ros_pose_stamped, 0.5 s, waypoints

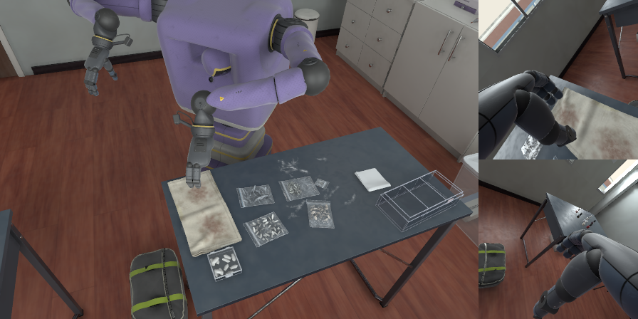R 450 -258 996, 0 0 -100, 100 0 0, 83, tips 17 -11 104, 26 92 107, 7 92 107. L 596 192 909, 1 0 -100, -92 -40 0, 51, tips 16 -7 106, 26 -74 106, 7 -74 106. Camera 1108 574 1585, -64 -31 -70, -45 89 2
right_pose: {position: {x: 0.4500, y: -0.2581, z: 0.9955}, orientation: {x: -0.707, y: -0.707, z: 0.001, w: 0.000}}
right_gripper: {position: 0.0826}
right_thumb: {thumb_x: 0.0167, thumb_y: -0.0108, thumb_z: 0.1042}
right_index: {index_x: 0.0263, index_y: 0.0918, index_z: 0.1066}
right_middle: {middle_x: 0.0072, middle_y: 0.0918, middle_z: 0.1066}
left_pose: {position: {x: 0.5964, y: 0.1922, z: 0.9091}, orientation: {x: -0.836, y: 0.549, z: -0.003, w: 0.000}}
left_gripper: {position: 0.0514}
left_thumb: {thumb_x: 0.0165, thumb_y: -0.0069, thumb_z: 0.1057}
left_index: {index_x: 0.0263, index_y: -0.0740, index_z: 0.1064}
left_middle: {middle_x: 0.0072, middle_y: -0.0740, middle_z: 0.1064}

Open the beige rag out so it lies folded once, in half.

finished: true
